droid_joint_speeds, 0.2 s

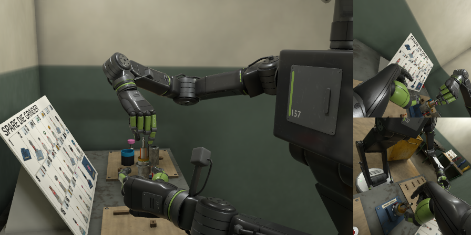R joints 65 53 -49 87 112 -103 -75, 435 -266 163, -1 0 -100, -39 92 0, 24, tips 15 20 124, 15 74 126, 6 43 74, -9 40 66, -21 39 60. L joints 37 34 -52 97 123 -19 17, 499 -25 162, -18 -98 0, -98 18 0, 25, tips 15 -19 124, 15 -74 125, 7 -43 74, -10 -40 66, -21 -39 59. Torso joints 443. Base. Camera 651 616 415, -33 -92 -20, -94 33 2

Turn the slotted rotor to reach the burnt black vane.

[-0.08, 0.12, 0.06, 0.14, -0.01, 0.23, 0.30, 0.75, 0.000, 0.000, 0.000, 0.000, 0.000, 0.000, 0.000, 0.000, 0.000, 0.000, 0.000, 0.000, 0.000, 0.000, 0.000, 0.00, 0.00, 0.00, 0.01, 0.00, 0.01, 0.00, 0.75, 0.000, 0.000, 0.000, 0.000, 0.000, 0.000, 0.000, 0.000, 0.000, 0.000, 0.000, 0.000, 0.000, 0.000, 0.000, 0.000, 0.000, 0.000, 0.00]
